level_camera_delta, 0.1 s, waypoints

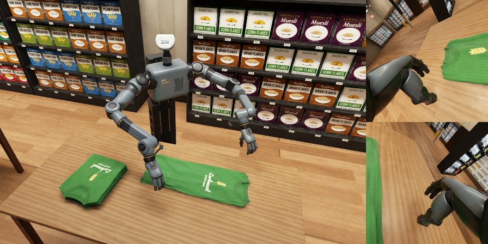R -140 1090 904, 0 100 -2, 45 -2 -89, 60, tips 17 8 124, 27 85 124, 6 85 125, -16 85 121. L 400 1088 1172, 1 100 -1, -45 1 89, 61, tips 17 -8 123, 27 -85 124, 6 -85 124, -16 -85 121. Base. Camera 1253, 0 60 80, 100 0 0

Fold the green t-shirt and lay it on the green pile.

R504505494501500500501t500500500i500500500m500500500r500501500 L502505493501500500501t499501501i500499500m500499500r500500500 B499500500
